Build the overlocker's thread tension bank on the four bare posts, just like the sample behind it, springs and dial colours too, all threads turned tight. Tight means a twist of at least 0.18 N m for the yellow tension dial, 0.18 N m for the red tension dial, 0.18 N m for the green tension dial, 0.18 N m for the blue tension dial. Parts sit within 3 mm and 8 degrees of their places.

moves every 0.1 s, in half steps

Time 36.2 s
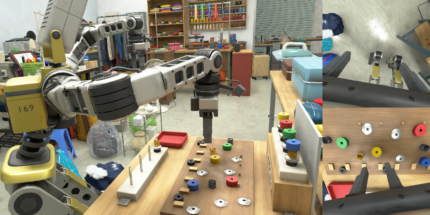C516 R530575424500600500493500400037e476528377 L468542565500600500539500408110e404499596

R523546491498494499500
R507532498
R503516500
R502506501
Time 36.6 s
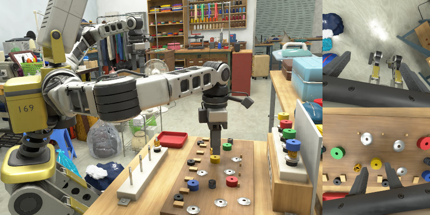C516 R533581423500600500496500400037e477529378 L468542565500600500539500408110e404499596

R500502500
hold
hold
R500516500
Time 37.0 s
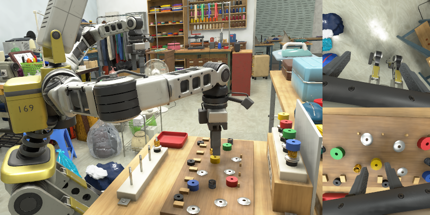C516 R533582423500600500496500400037e477529378 L468542565500600500539500408110e404499596

R498532499
R498534499
R500526500
R500518500
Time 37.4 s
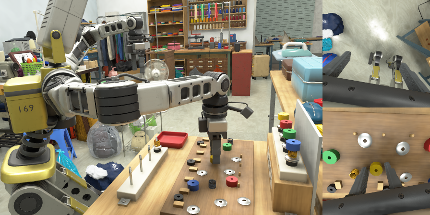C516 R533589422500600500496500400037e477531377 L468542565500600500539500408110e404499596

R500510500500500500463
hold
hold
hold
R500498500
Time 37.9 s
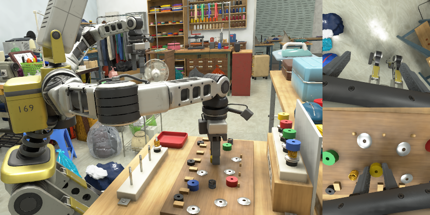C516 R533589422500600500496500400027e477531377 L468542565500600500539500408110e404499596

R500484500
R497464500500498500500
R488438505500488500500e494482498
R473420511500476500500
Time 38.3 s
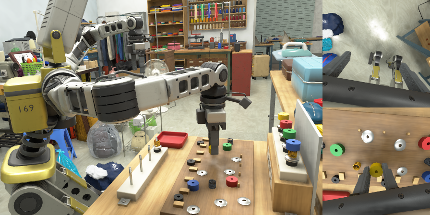C516 R532582423500600500499500400027e476529377 L468542565500600500539500408110e404499596

R448428519500464500500
R426450526500454503500
R413474531499450502500
R407490536500448500500
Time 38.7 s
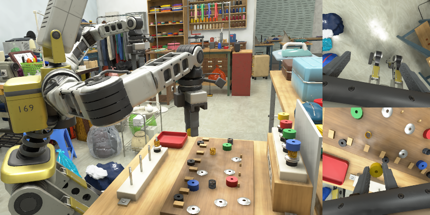C516 R518570428501600500531499405027e472529374 L468542565500600500539500408110e404499596

R405498535502450501500
R408502535500454503500
R419506531500464503500
R434508525500474503500
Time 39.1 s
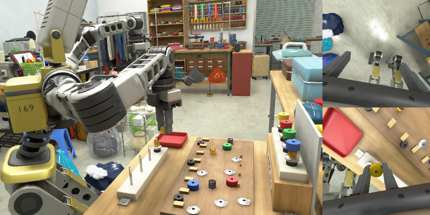C516 R497570436500600500562499422027e469531371 L468542565500600500539500408110e404499596

R455512517502486501500
R474514509500494500500
R488512505
R497508503
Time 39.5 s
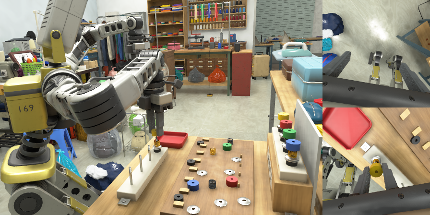C516 R491573438500600500566500425027e469532371 L468542565500600500539500408110e404499596

R500504500
R500502500
hold
hold
R500502500
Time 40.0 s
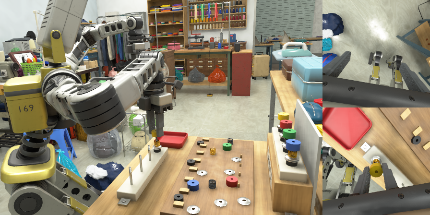C516 R491573438500600500566500425027e469532371 L468542565500600500539500408110e404499596

R500506500
R500508500
R500508500
R500510500
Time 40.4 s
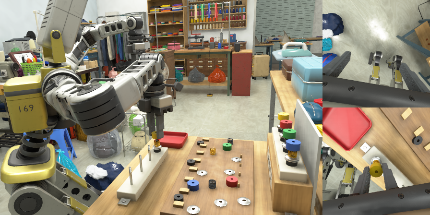C516 R491575438500600500566500425027e469532371 L468542565500600500539500408110e404499596

R501510498
R501508498
R500506500
hold
hold
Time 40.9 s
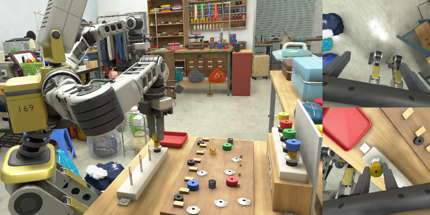C516 R492576438500600500566500425027e468533371 L468542565500600500539500408110e404499596

R500502500500546500500
R500502500500592500500
R500502500500608500500
R500502500500610500500
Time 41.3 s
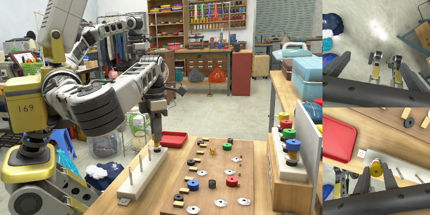C516 R492576438500600500529500404027e468533371 L468542565500600500539500408110e404499596

R500502500500612500500e496494499
R500502500500612500500
R500502500500610500500
R500502500500610500500
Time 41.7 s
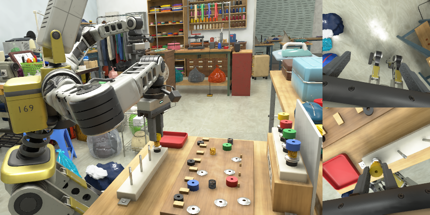C516 R492576438500600500441500419027e468532371 L468542565500600500539500408110e404499596

R500502500500610500500
R500502500500610500500
R500502500500610500500
R500502500500612500500
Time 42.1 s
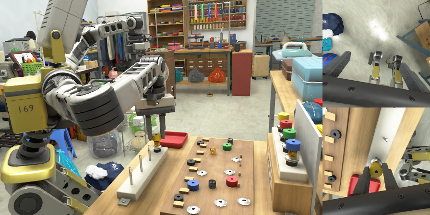C516 R492576438500600500401500488027e468533370 L468542565500600500539500408110e404499596

R502502501500612500500
R502502501500610500500e498496499
R502502501500610500500
R500502500500610500500
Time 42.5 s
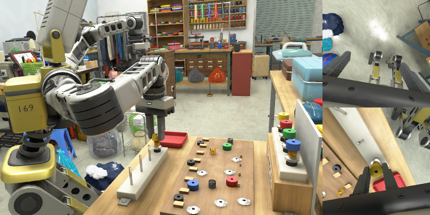C516 R492576438500600500418500557027e468532370 L468542565500600500539500408110e404499596

R500502500500610500500
R502502501500610500500
R502502501500610500500
R502502501500610500500e499494502
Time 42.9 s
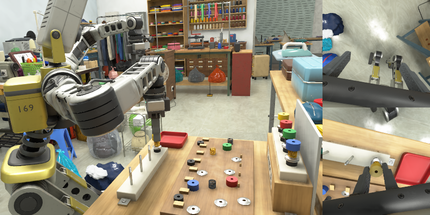C516 R491577438500600500486500599027e468533370 L468542565500600500539500408110e404499596

R500502500500610500500
R500502500500610500500
R500502500500610500500
R500502500500610500500
